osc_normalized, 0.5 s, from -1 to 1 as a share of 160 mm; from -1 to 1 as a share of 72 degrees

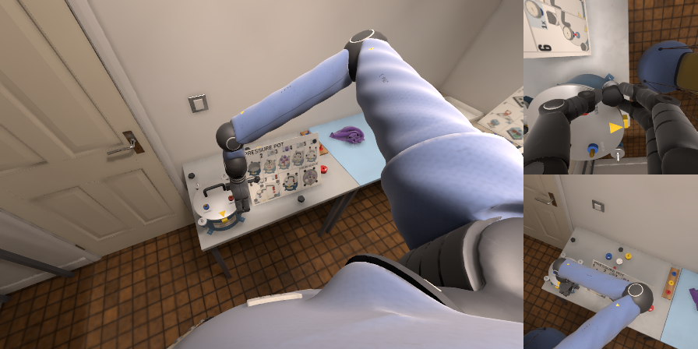R 580 -90 165, 0 0 -100, -100 8 0, 23, tips 0 -23 175, 15 22 177, -15 22 177. Base. Head -19 50. Camera 131 -31 905, 60 -21 -77, -33 -95 0

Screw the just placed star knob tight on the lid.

[-0.003, -0.007, -0.002, 0.002, 0.003, -0.703, 0.90, 0.000, 0.000, 0.000, 0.000, 0.000, 0.000, 0.000, 0.000, 0.000, 0.000, 0.000, 0.000, 0.000, 0.000]
